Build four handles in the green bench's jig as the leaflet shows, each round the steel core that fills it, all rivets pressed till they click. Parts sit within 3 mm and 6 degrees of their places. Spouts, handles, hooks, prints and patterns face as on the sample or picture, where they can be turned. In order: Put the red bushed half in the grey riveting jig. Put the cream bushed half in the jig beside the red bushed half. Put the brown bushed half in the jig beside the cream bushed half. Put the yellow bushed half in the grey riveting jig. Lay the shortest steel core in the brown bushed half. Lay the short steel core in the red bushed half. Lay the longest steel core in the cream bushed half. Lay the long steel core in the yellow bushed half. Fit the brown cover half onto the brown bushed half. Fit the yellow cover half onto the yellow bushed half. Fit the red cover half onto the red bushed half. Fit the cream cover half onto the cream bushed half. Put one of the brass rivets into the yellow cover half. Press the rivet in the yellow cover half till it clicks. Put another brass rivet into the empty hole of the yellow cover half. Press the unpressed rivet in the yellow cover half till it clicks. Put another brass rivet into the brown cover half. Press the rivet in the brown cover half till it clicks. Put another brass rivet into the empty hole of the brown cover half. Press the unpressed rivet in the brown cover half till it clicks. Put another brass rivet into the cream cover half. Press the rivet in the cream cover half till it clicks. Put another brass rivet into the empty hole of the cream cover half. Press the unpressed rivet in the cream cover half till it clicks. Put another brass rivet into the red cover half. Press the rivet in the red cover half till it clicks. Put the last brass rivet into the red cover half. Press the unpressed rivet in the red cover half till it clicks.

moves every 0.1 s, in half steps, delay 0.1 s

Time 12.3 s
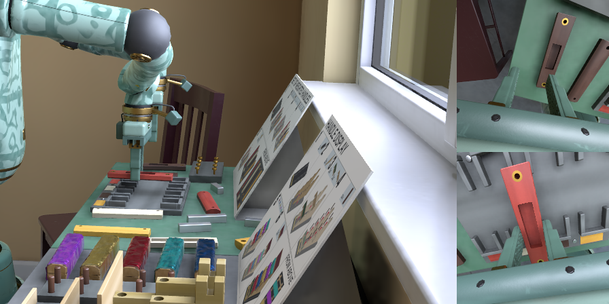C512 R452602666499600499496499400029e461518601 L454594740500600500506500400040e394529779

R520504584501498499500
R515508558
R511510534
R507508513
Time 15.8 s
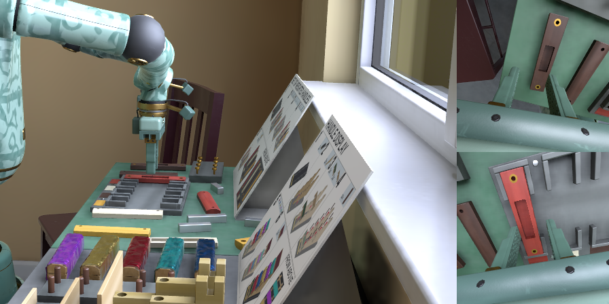C512 R459602681501600500499500400039e459521614 L455597736500600500506500400040e397531777

R519498394500496500500 L503530489
R521500390499496501500 L499518499
R521500390499496501500
R521500390e493484401
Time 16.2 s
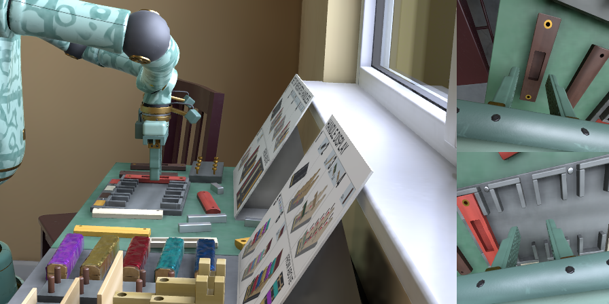C512 R463601660500600500501500400039e462518593 L457604732500600500506500400040e399535774

R521500387499496499500
R520500388499496499500
R520500388499496501500
R521500390499496501500
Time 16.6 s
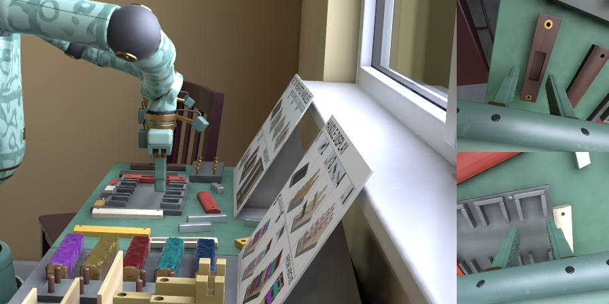C512 R467601636501600500504500400039e458516571 L457604732500600500506500400040e398535774

R521500390499496501500
R521500390499496499500
R521498390499496499500
R520500391
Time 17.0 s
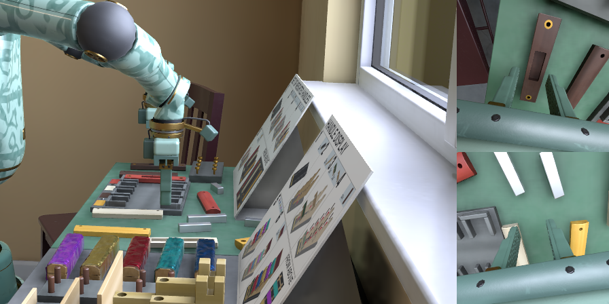C512 R471601613500600500507500400039e449514552 L457604732500600500506500400040e398535774

R520502391499498501500
R518506398499496501500
R516512411
R511516439
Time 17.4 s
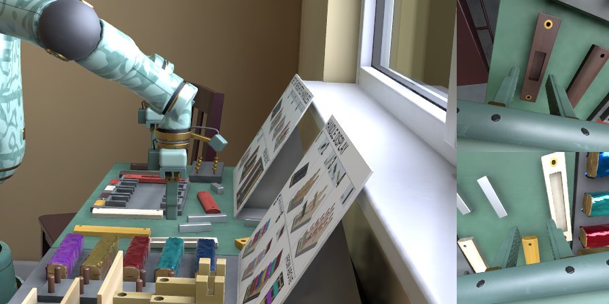C512 R475602590500600500510500400039e438513538 L457604732500600500506500400040e398535774

R506518466
R502512487
hold
R500498500
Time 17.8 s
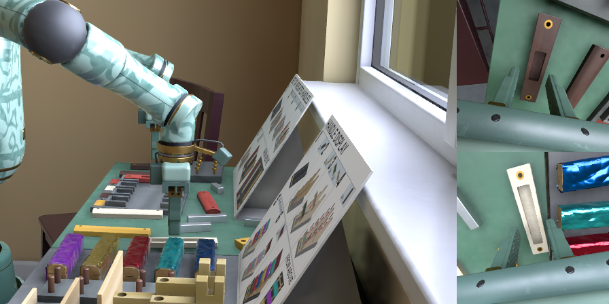C512 R477605581499600499510500401039e435514535 L457604732500600500506500400040e398535774

hold
R500498500500498500500
hold
R500504500
R500512500
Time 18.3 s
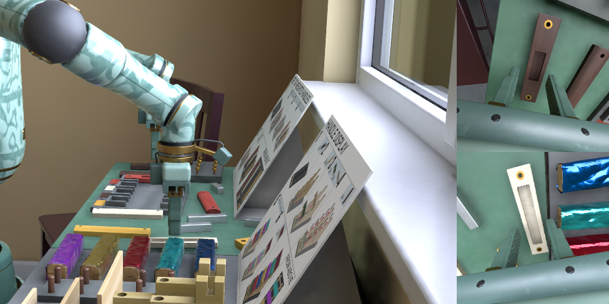C512 R477605581499600499511499401039e435514535 L457604732500600500506500400040e398535774

R500520500
R499526501e508506509
R499528501501500499500e508506509
R500522500
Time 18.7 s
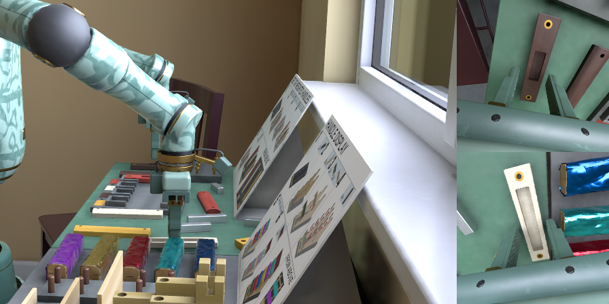C512 R477610581499600499511499401039e436516536 L457603732500600500506500400040e398535774

R499514499
hold
R499500501
R499500501500500500461
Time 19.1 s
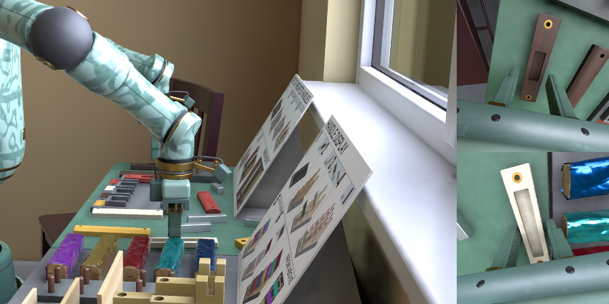C512 R477612581500600500511500401039e437517537 L457604732500600500506500400040e398535774

hold
hold
hold
R499498499
R499488499
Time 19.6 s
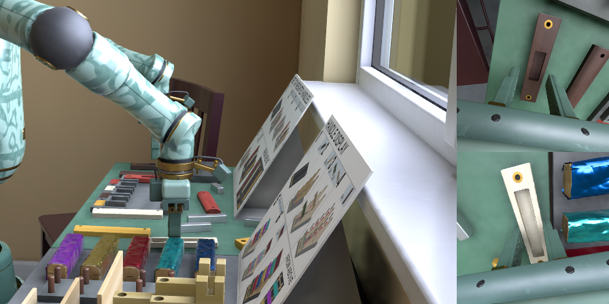C512 R477612581500600500511500401029e437517537 L457604732500600500506500400040e398535774

R500474503
R497456514
R491444531
R485450559500502500500
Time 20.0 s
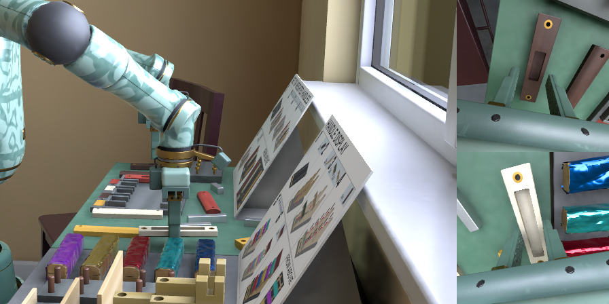C512 R477606583500600500511500401029e436515536 L457604732500600500506500400040e398535774

R481466583500504500500
R478482597499504501500
R476494602500504500500
R475498603500504500500e552502564
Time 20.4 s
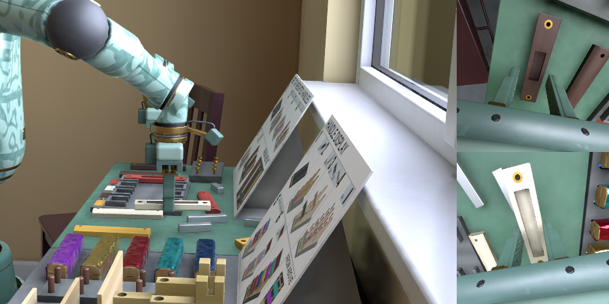C512 R473600601500600499508499400029e442513542 L457604732500600500506500400040e398535774

R476498602501504501500e550502571
R476498602501504501500e547504577
R475500603501504499500
R475500603501504499500
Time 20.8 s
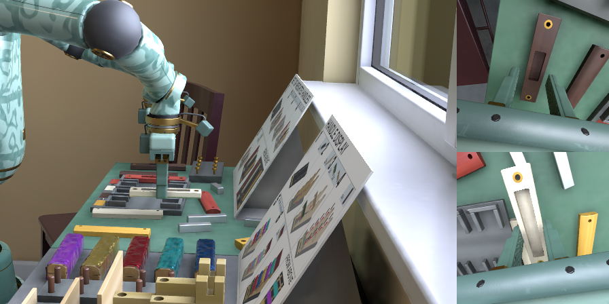C512 R468600623500600499505499400029e453514557 L457604732500600500506500400040e398535774

R475498603501504501500
R476498602501504501500
R476498602500504500500
R475500600501504499500
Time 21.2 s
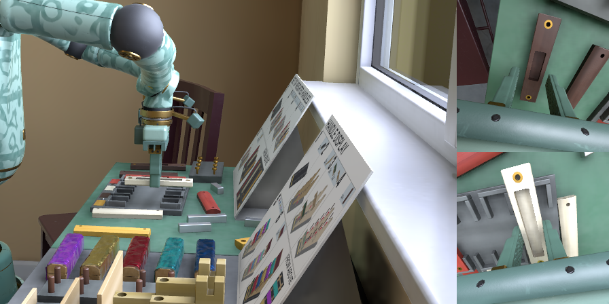C512 R463600645500600499502499400029e460515576 L457604732500600500506500400040e398535774

R475502600501504499500
R478508592501504499500
R481512578
R487518549501502501500
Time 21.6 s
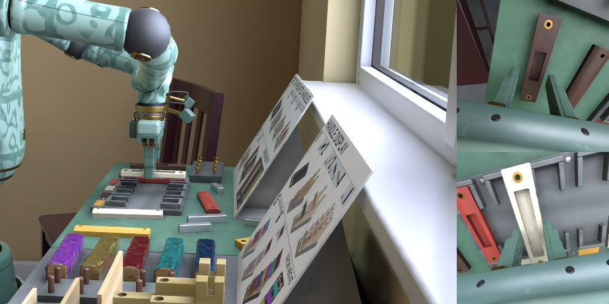C512 R459601665501600499499499400029e462517597 L457604732500600500506500400040e398535774

R494518525
R499512507
R500504500501500499500
hold
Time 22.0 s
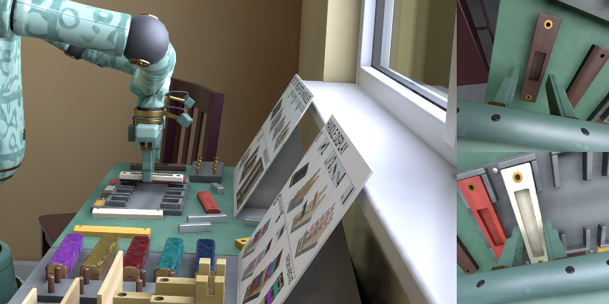C512 R457604670500600499498499400029e461521604 L457604732500600500506500400040e398535774

hold
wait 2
R501504499 L499508496
R501510499 L499516493
R500516500499500499500 L499524493499498499500
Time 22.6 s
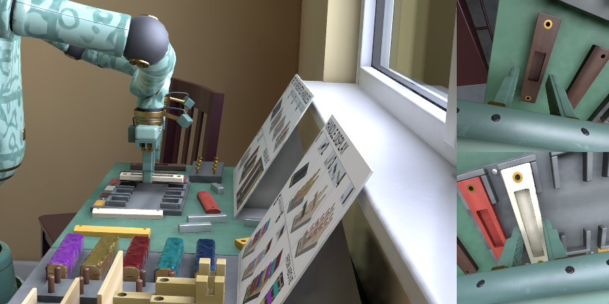C512 R458605670500600500498500400029e461521604 L456605732500600500506500400040e399535774

R500518500 L499530496
R497518500 L499528499500500500500
R499516499 L500520500
L500510500
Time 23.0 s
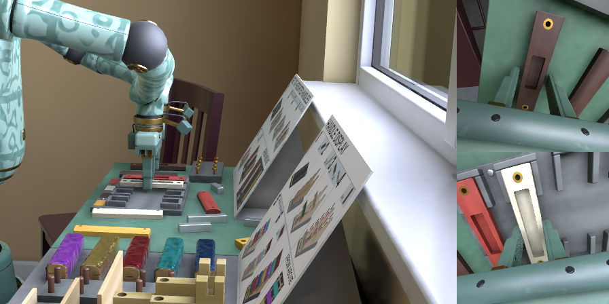C512 R458609670501600499498499400029e460524605 L456611731501600500507500400040e399538772

hold
hold
L499498499500500500460
hold
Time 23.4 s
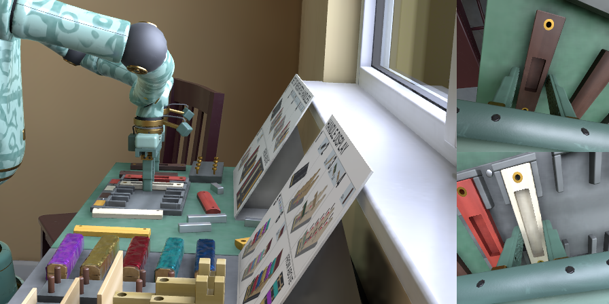C512 R458609670501600499498499400029e460524605 L456612731501600500507500400037e398539772

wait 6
L500498500
hold
hold
R500500500500500500510
hold
hold
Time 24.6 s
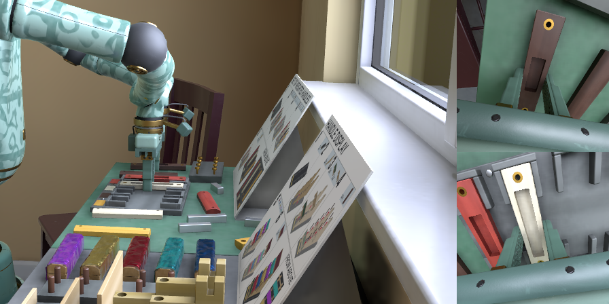C512 R458610670501600499498499400039e460524605 L457611731500600500507500400028e399539772

hold
R497492500 L499492499
R499480499 L499480499
R501468499 L499466487
R506462494 L499454467
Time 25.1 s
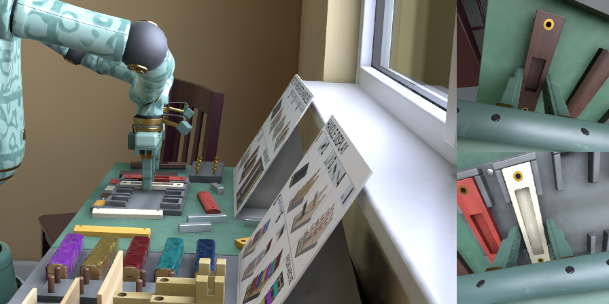C512 R457609670501600499498499400039e460523605 L456610731501600500507500400028e399538772

R516468479500496500500 L502458439500502500500
R533478456500492500500 L501472412500504500500
R549488435499488501500 L501486395500504500500
R563494421500486500500 L501494390500504500500
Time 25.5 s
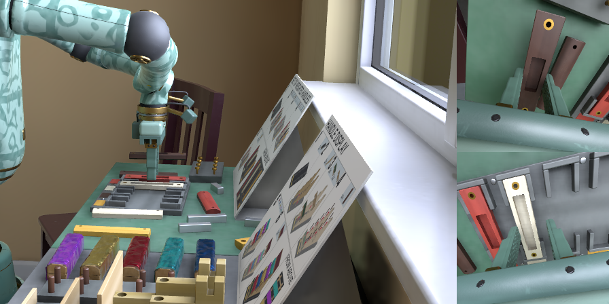C512 R461601666501600499501499400039e462519599 L457602719501600500505500400028e404536769

R569498416500484500500 L501498390500504500500
R569500416500482500500 L501498390499504499500
R570500414500484500500 L500498391499504499500
R569500413500484500500 L500498391
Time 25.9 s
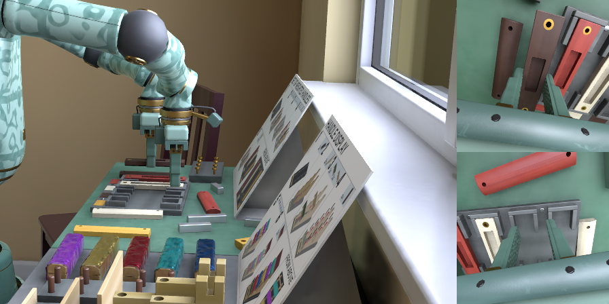C512 R475601648500600499513499401039e461518583 L457601696501600500502500400028e416538756

R569500413499484499500 L501500390500504500500
R569500416499484499500 L501500390
R569500416499484499500 L500500397499504499500
R569498416500482500500 L500502405499504499500
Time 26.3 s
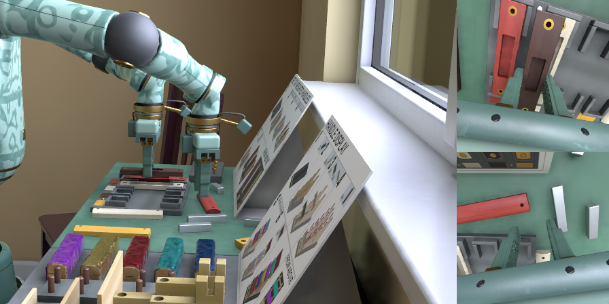C512 R490601630500600499525499403039e458519571 L457601672500600500500500400028e426540737

R567498414500482500500 L501504424
R567498414499484499500 L499508450499502499500
R569500416500484497500 L499508476
R567500417500484497500e500504500 L499504493
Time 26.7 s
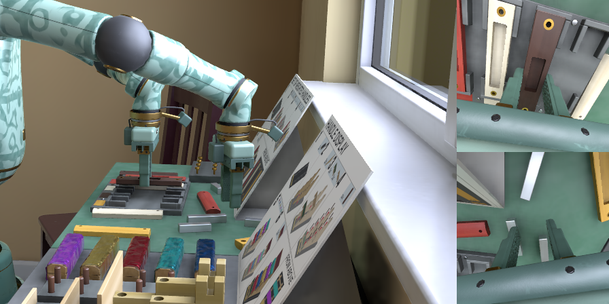C512 R505601611500600499537499407039e456520565 L457602656501600500498500400028e429541723

R564504420499484499500
R560508427499484499500
R546516444499488499500
R529518466499494499500
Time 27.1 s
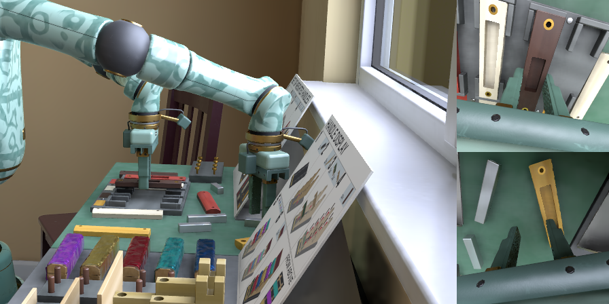C512 R519602594500600499547499412039e456522568 L457603655501600500498500400028e429541722

R513514487
R503506497
hold
hold
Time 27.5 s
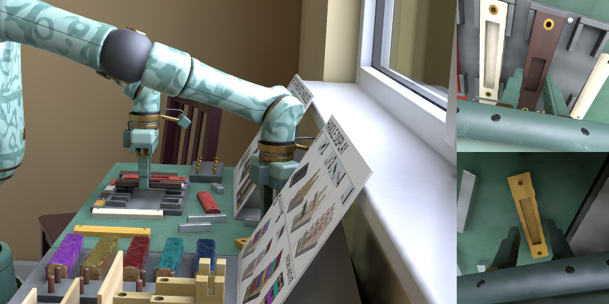C512 R523605590500600499550499413039e457525572 L457603655501600499498500400028e429541722

hold
hold
R499498501
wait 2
R499506501500498500500 L500502500500500503500
R497514503 L497508500
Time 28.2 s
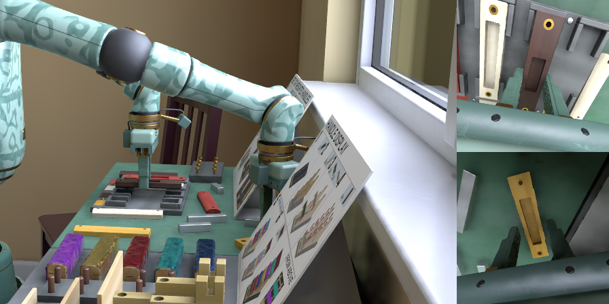C512 R523605590500600499550499413039e457525572 L457603655501600500498500400028e429541722

R497524503 L497512500
R499528501501500501500 L499514501
R499526501 L499514501500502500500
R497518500 L499514501
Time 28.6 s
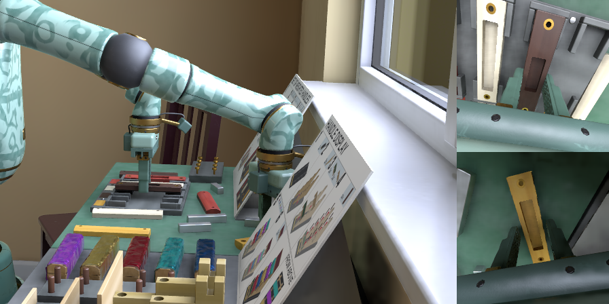C512 R522609590500600499551499414039e457528575 L457606655500600500498500400028e428542721

R499508499 L499512499500500500500e493514496
R499502499 L499510499
hold
hold
